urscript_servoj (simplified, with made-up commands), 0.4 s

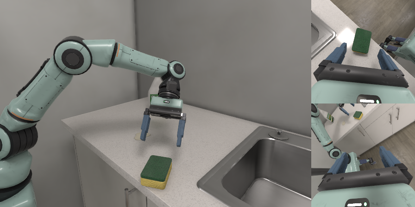R joints -14 4 -2 83 30 88 116, 310 -56 1165, -13 77 -62, 92 -14 -36, 94. L joints 38 16 -33 74 41 97 55, 235 516 995, 37 -53 -76, -77 -63 7, 94. Torso joints 274. Camera 599 220 1255, -76 58 -31, 61 79 -1
right: servoj([-0.2379, 0.0761, -0.0290, 1.4558, 0.5306, 1.5279, 2.0303])
right: rq_move(0)
left: servoj([0.6646, 0.2769, -0.5797, 1.2927, 0.7240, 1.6886, 0.9647])
left: rq_move(0)
set_torso([0.274])

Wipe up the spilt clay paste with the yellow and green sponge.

left: servoj([0.7317, 0.3256, -0.5606, 1.2620, 0.8081, 1.7426, 0.8412])
